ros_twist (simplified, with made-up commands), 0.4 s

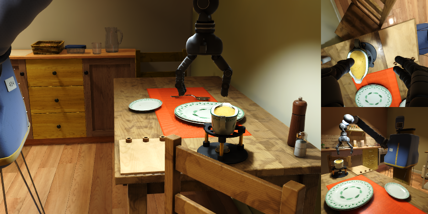R 767 -237 982, 1 -1 -100, -91 41 -1, 110, tips 0 -67 176, 15 65 178, -15 65 178. Base. Camera 430 -1298 1254, 18 94 -29, 98 -18 1

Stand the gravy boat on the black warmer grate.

twist: {linear: {x: -0.057, y: -0.007, z: 0.003}, angular: {x: 0.00, y: -0.02, z: 0.00}}
gripper: {position: 0.110}
thumb: {thumb_x: 0.000, thumb_y: 0.000, thumb_z: 0.000}
index: {index_x: 0.000, index_y: 0.000, index_z: 0.000}
middle: {middle_x: 0.000, middle_y: 0.000, middle_z: 0.000}
cmd_vel: {linear: {x: 0.000, y: 0.000}, angular: {z: 0.002}}
